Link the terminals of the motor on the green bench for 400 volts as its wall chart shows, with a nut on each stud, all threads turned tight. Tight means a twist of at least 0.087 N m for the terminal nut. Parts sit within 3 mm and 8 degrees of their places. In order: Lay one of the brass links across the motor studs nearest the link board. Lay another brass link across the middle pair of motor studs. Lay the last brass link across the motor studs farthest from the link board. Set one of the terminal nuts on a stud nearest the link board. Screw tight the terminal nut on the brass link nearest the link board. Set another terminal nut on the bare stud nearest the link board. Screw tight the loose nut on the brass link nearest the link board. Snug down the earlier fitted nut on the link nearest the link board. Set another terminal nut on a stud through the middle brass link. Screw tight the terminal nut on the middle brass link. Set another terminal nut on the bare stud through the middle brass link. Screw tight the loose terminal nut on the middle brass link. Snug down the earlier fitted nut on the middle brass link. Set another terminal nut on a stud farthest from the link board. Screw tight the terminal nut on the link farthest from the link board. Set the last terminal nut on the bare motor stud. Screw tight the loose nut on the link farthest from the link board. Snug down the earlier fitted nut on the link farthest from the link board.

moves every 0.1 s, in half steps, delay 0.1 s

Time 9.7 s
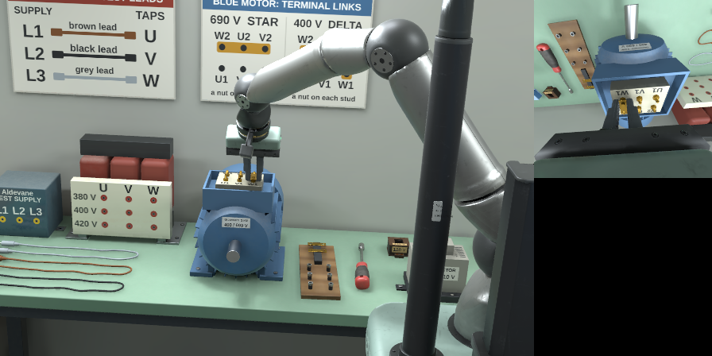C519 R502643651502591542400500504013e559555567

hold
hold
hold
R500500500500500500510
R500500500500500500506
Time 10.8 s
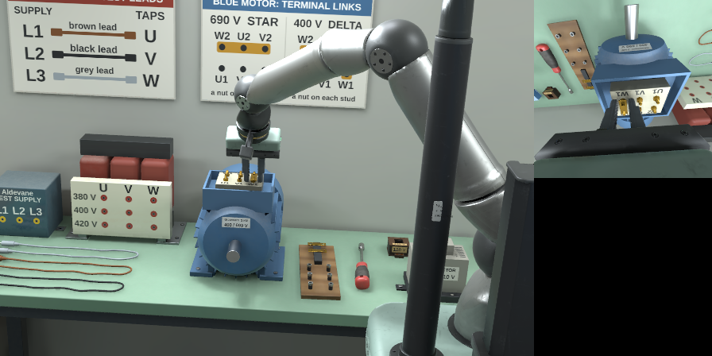C519 R502642651501591542400500503019e560555567

R535456517500478500500
R558468530500466500505
R582490541500452500500
R593510544500440500500
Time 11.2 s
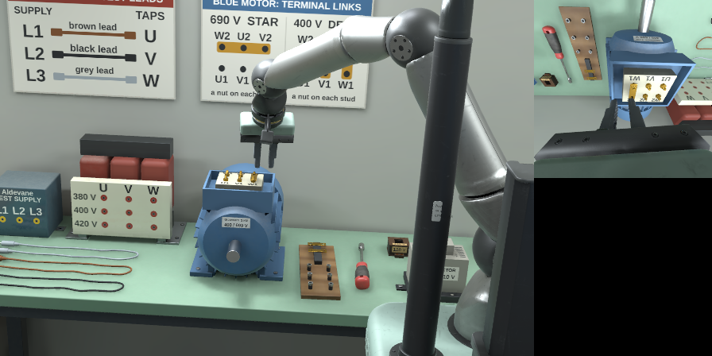C519 R514635657491591541403500477024e574548569

R589526543500436500500
R579538538502436501500
R569544535500438500500
R562554531500438500500
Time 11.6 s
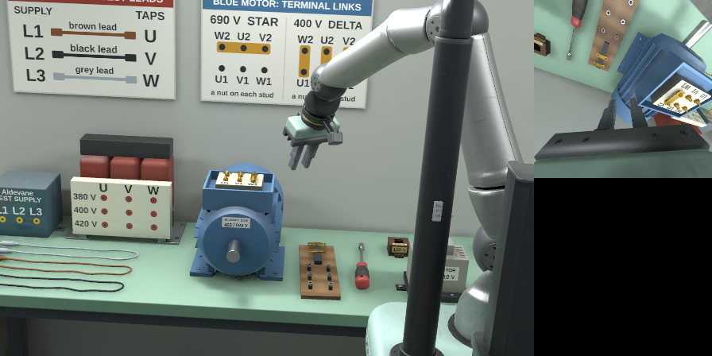C519 R530642665474591534421500439024e588546579

R557568527500436500500
R551576525500436500500
R544596521500432500500e530542596
R534614518502430501500e527558608
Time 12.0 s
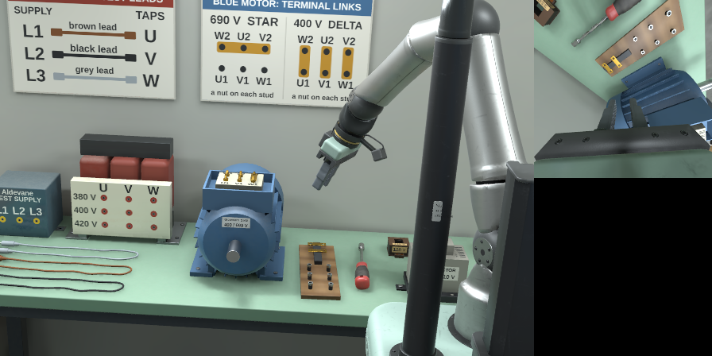C519 R542657671461591517458500409024e596552597

R521616513502440501500
R513604506500456500500
R504578499500476500500
R500554500502492501500
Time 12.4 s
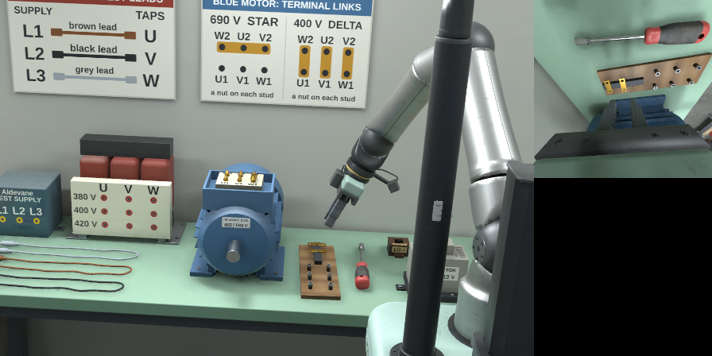C519 R546683673457590500498499400024e599565616

R502532499
R502520501
R500512500
R500508500
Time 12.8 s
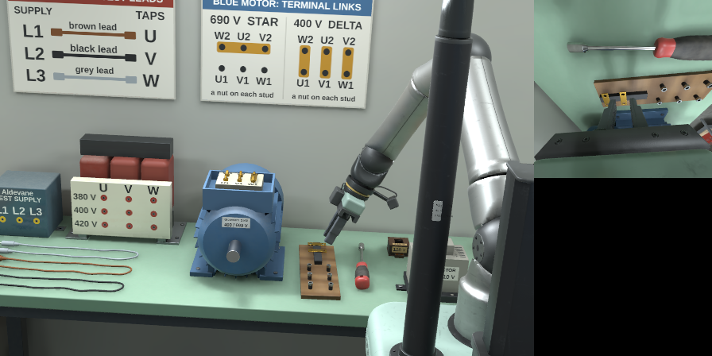C519 R546688673457590501499500400024e600568619

R500504500
R500502500
hold
hold
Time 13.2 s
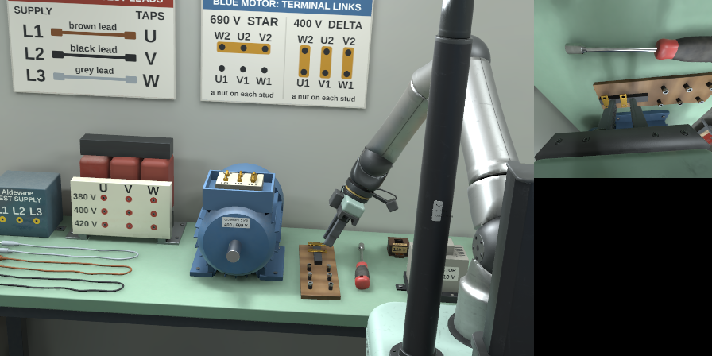C519 R546689673457590501498500400024e600568620

hold
R494514500500498500500
R487526500
R487524500
R492516498
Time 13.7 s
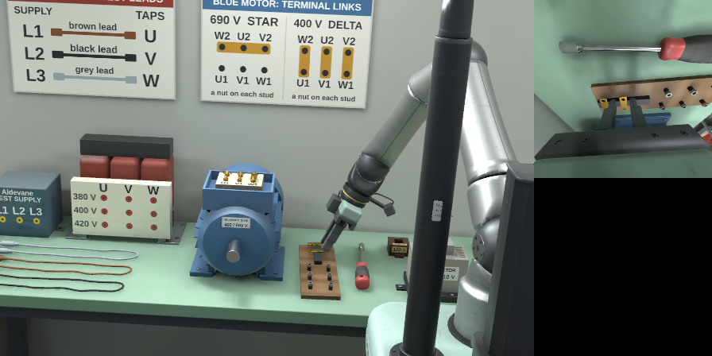C519 R544693673457590500499500400024e599571622

R496510499
R496506501
R498504501
hold
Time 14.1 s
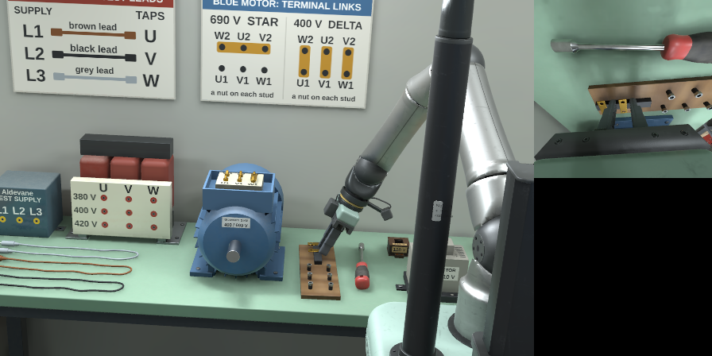C519 R543695673457590500499500400024e598572623

R500500500
R500500500500500500476
hold
R500500500
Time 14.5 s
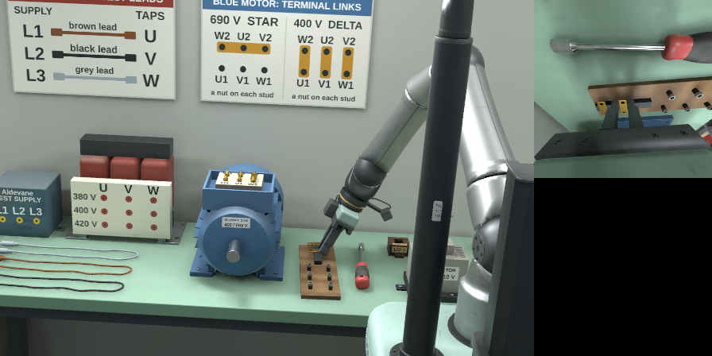C519 R543695673457590500499500400013e599572623

hold
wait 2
R500478500
R500450500500502500500
R497418497500518500500
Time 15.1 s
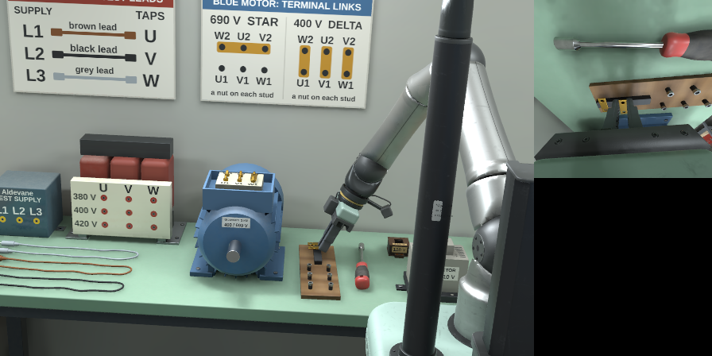C519 R543687673457590502497500400013e599569620

R493396496498538499500e478430418
R483382493498556499500
R470382487500566500500
R461396482501566498500
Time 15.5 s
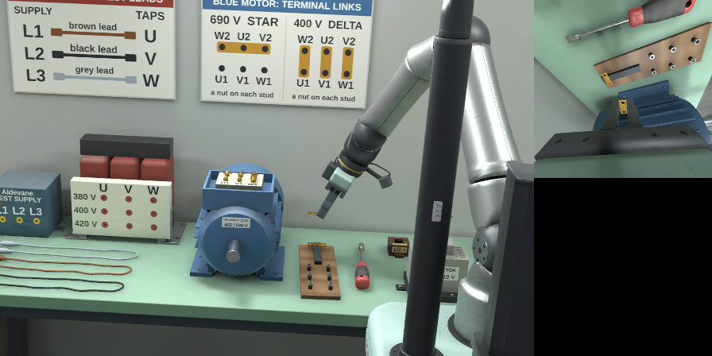C519 R539665671461590517460500408013e593553599

R454412480500562500500
R447426480500562500500
R442436477500560500500
R435446473500558500500
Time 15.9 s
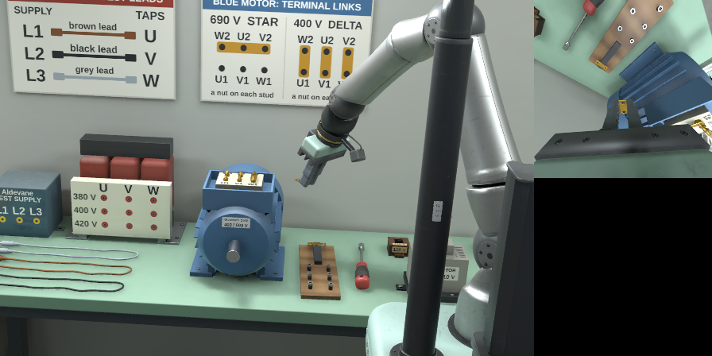C519 R528647666473590533423500436013e583547580

R427450470500560500500
R415452464500564500500
R404458459500564500500e413530447
R402472457500556500500e411540457
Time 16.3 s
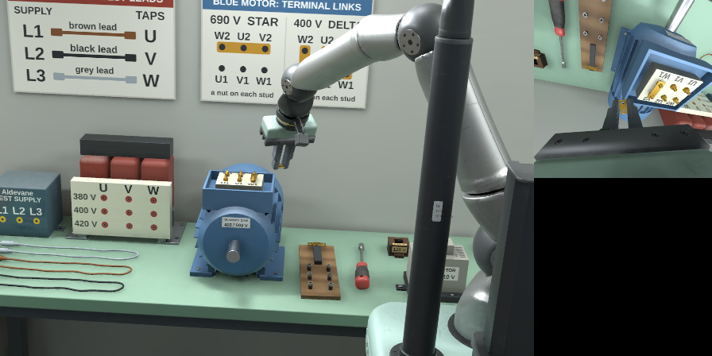C519 R507636657493591542401500484013e567551567

R409486461500546500500e419544470
R433504472499530502500
R458516481499514502500
R479518492500506500500
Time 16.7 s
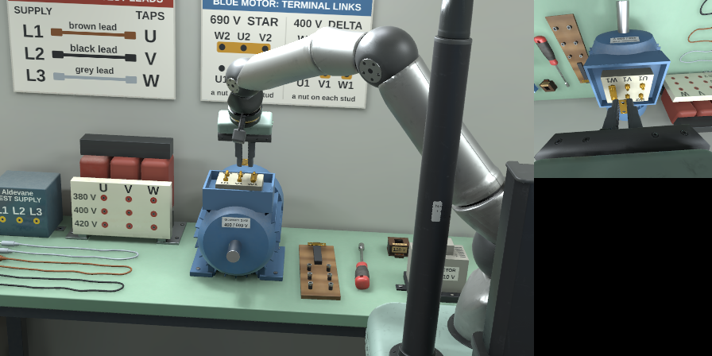C519 R495636652501590543400500503013e553559563

R493516496500502500500
R498512499
R500508500
hold
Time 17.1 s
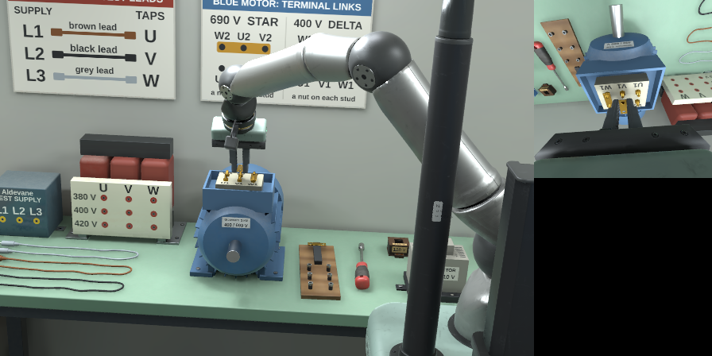C519 R494639651502590543400500504013e552560563

R500502500
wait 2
R500506500
R500510500
R500510500
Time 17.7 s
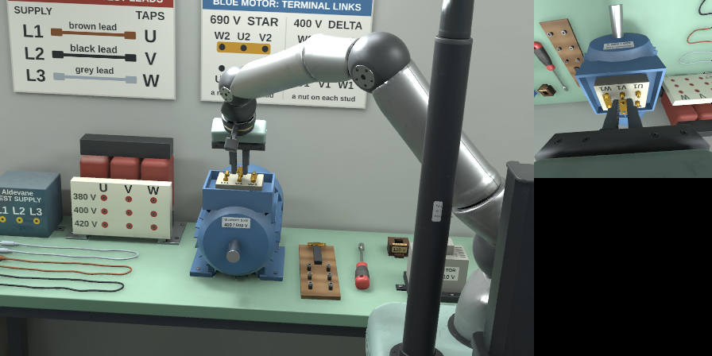C519 R494640651502590543400500504013e552560563

R502508499
R502508499
R500508500
R500508500
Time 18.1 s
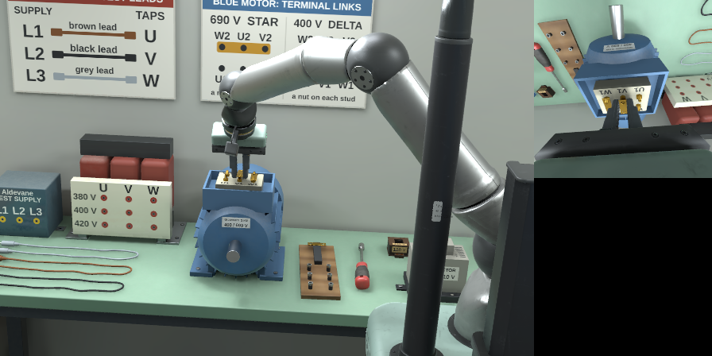C519 R494642651502590543400500504013e551561563

R500506500
R500504500
hold
R500502500
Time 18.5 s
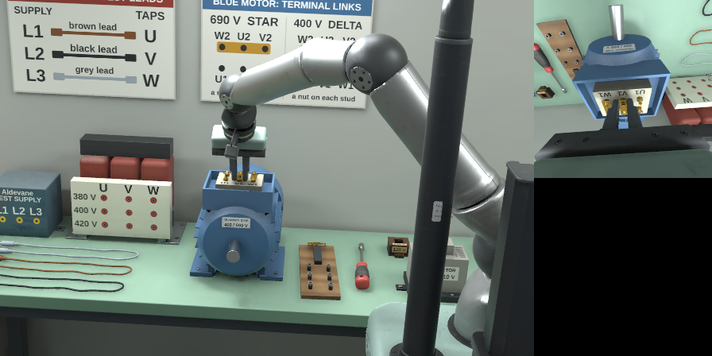C519 R494643651502590543400500504013e551561563

hold
hold
R500500500500500500510
R500500500500500500506
hold
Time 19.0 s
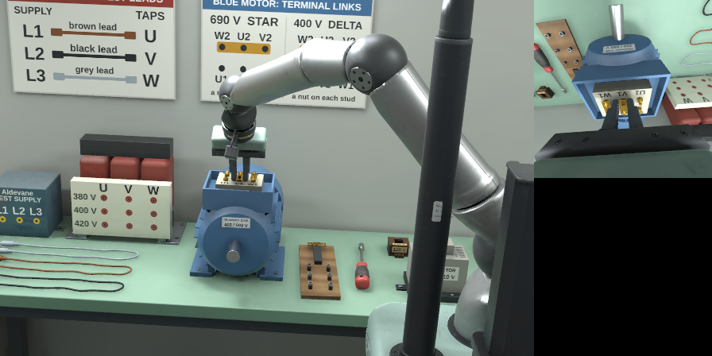C519 R494643651502590543400500504019e551561563

hold
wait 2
R503480503500496500500
R510462507500492500500
R532460518500482500500
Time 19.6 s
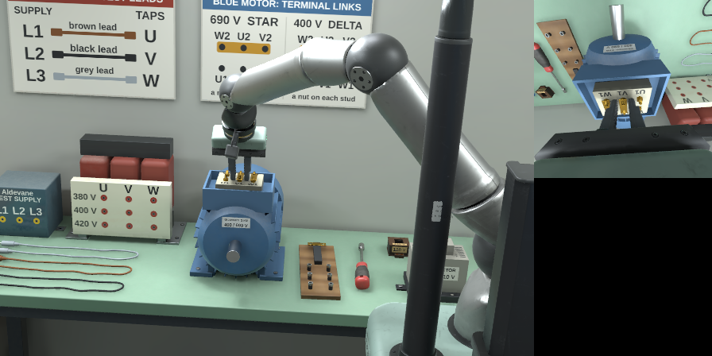C519 R495640652501590543400500502019e553559563

R557468533500470500505
R583484550500454500500
R598502556500442500500
R596516555500440500500
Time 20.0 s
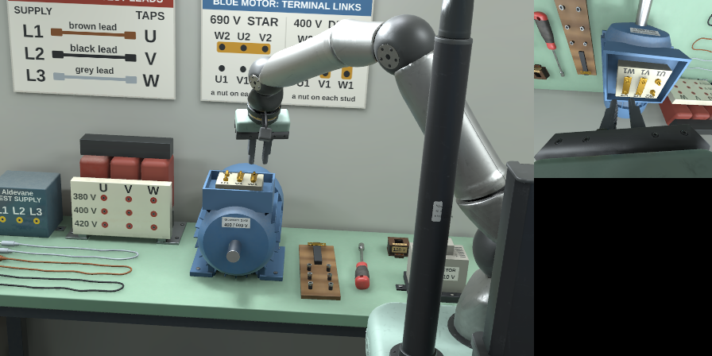C519 R509635660489590541404500474019e570550570

R585526550500440500500
R578536546500438500500
R576546545500438500500
R575556543502436501500
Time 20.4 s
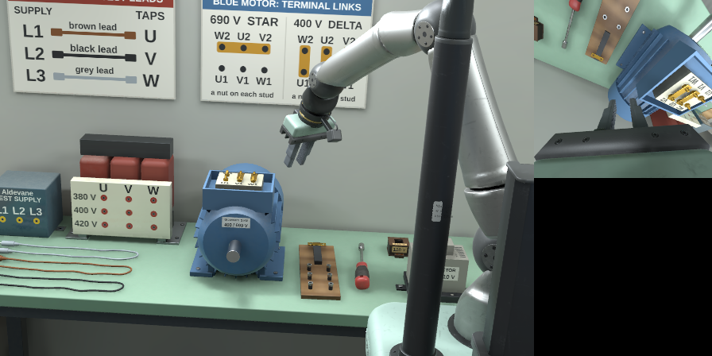C519 R530643673469590530430500429024e585548584

R571576542502432501500e541528587
R566594538500430500500
R548608529500432500500
R534614520499440502500
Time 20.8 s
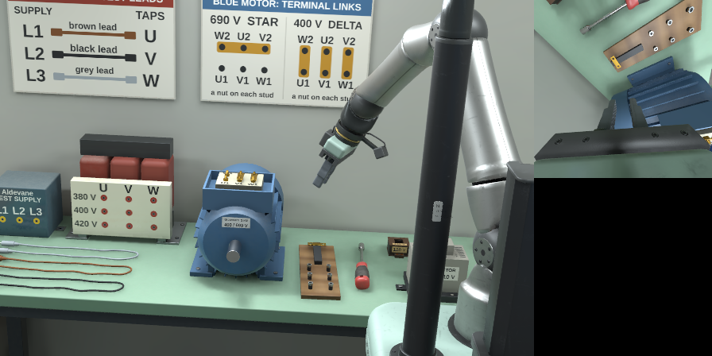C519 R542660680459590514468500405024e593557605

R519608512500456500500
R511594505502472501500
R504568499502486501500
R502546501
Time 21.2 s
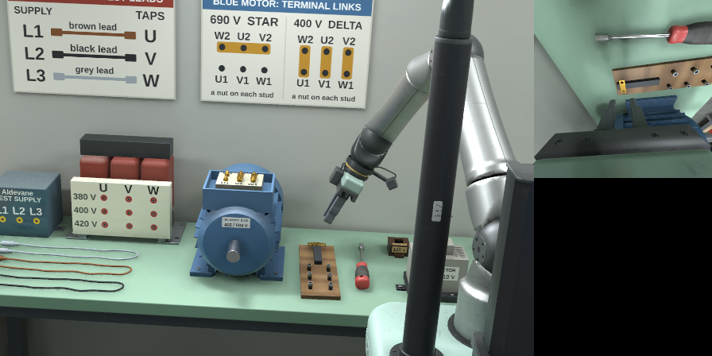C519 R546683682456590501498500400024e597570620

R498528499
R500518500
R502510501
R500506500
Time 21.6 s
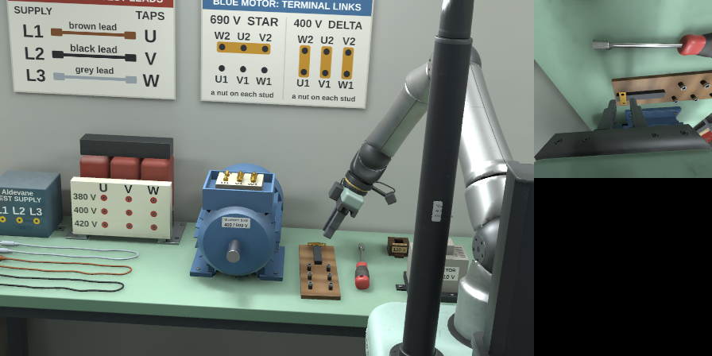C519 R546689682456590501498500400024e597572622

R500504500
hold
hold
R496514501
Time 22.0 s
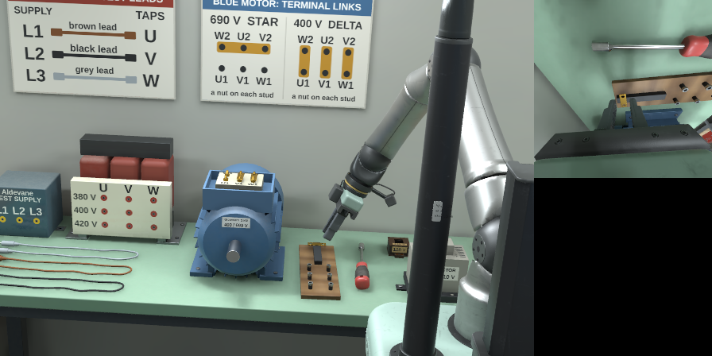C519 R546689682456590501498500400024e597572623

R490528499e486516511
R489526501
R492516500
R496510501
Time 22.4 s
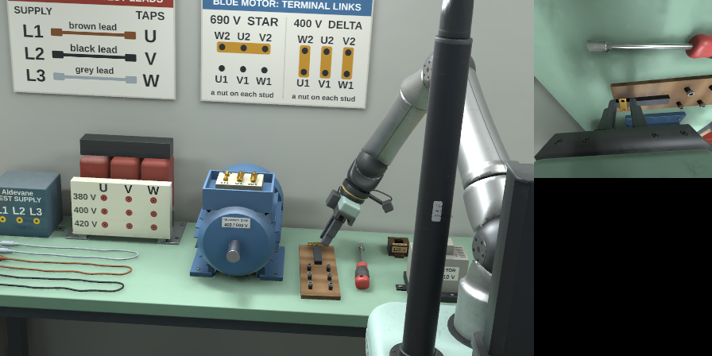C519 R544694682456590501498500400024e595576625

R496506501
hold
hold
R500500500500500500476
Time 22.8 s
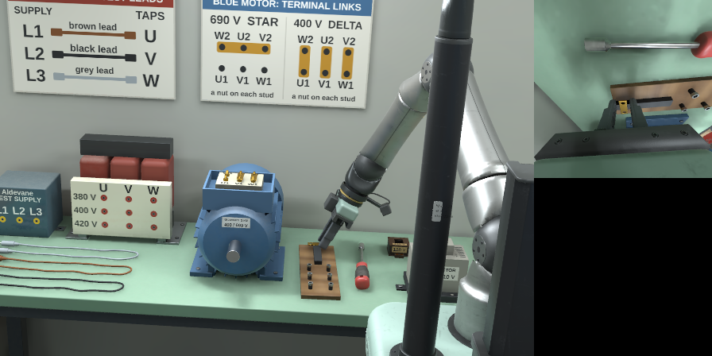C519 R543695682456590501498500400024e594576625

hold
hold
hold
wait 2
R500478500
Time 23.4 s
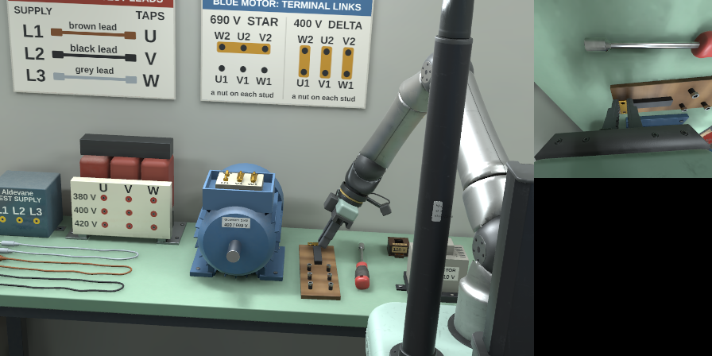C519 R543695682456590501498500400013e594576625

R500452500500502500500
R499422498500514500500
R495398496500528500500
R486382492500544500500
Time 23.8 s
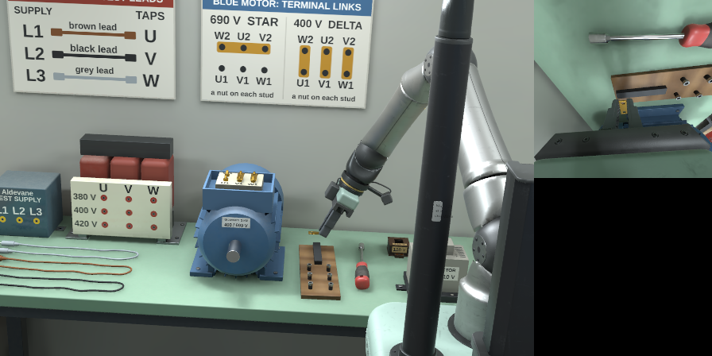C519 R543682682456590504490500400013e594566616

R475380486500556500500
R460384480500562500500
R448392472498566499500
R437412467498566499500
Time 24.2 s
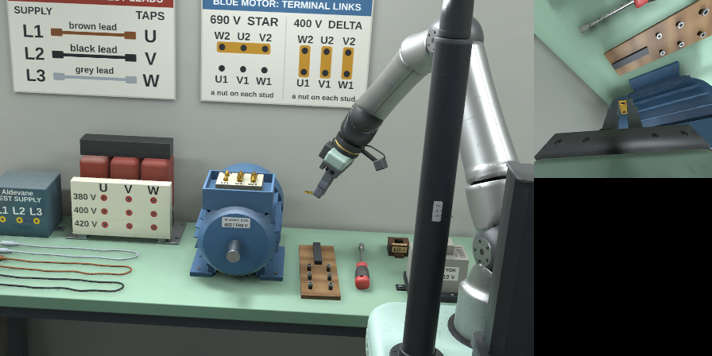C519 R536656678462590523449500414013e587552593

R429428465500562500500
R426442461500560500500e436494421
R421454458500560500500
R412462453500558500500
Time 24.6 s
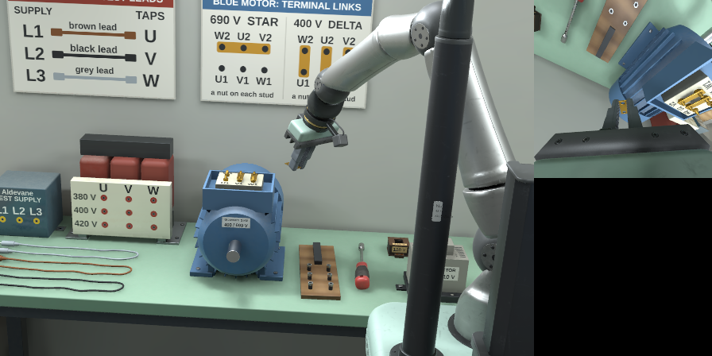C519 R519639669479590538413500452013e574550575

R403470448500560500500
R394476444500560500500
R397488445500552500500
R412502451500540500500
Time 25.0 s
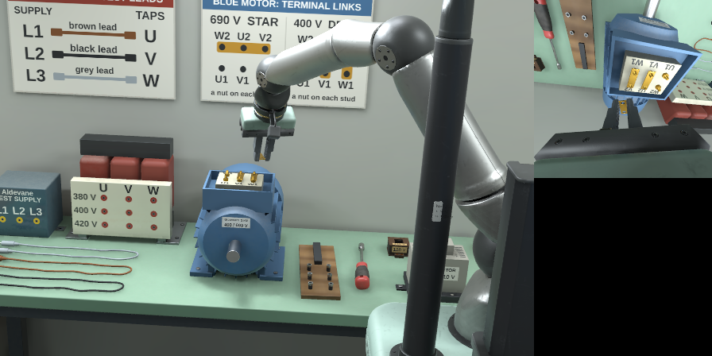C519 R497634657497590544400500493013e555558564

R437514465500524500500
R461522478499510502500
R480522490499504502500
R491516495
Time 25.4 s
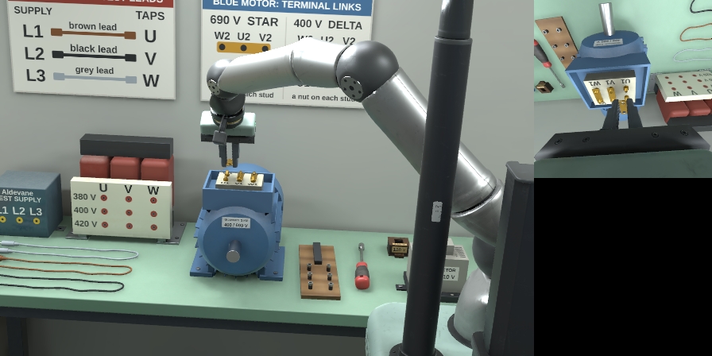C519 R487637651502590544400500505013e546565561

R498512499
R502506501
R500504500
hold
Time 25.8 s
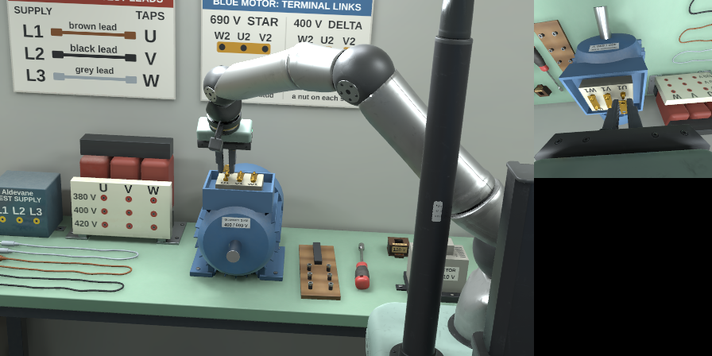C519 R487639651502590544400500505013e546565561

hold
hold
R500504500
R499510502
R499510502
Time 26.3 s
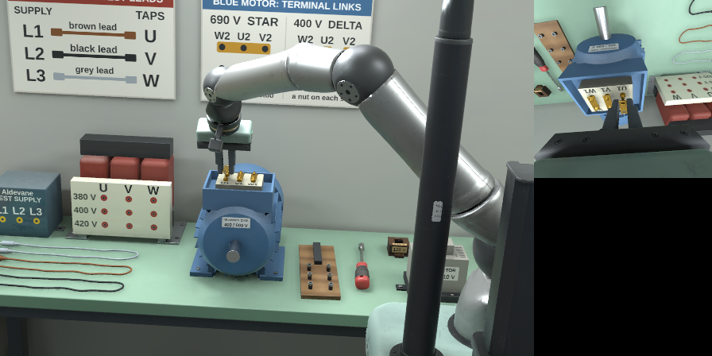C519 R487640651502590544400500505013e545565562

R500508500
R500508500
R500508500
R500508500
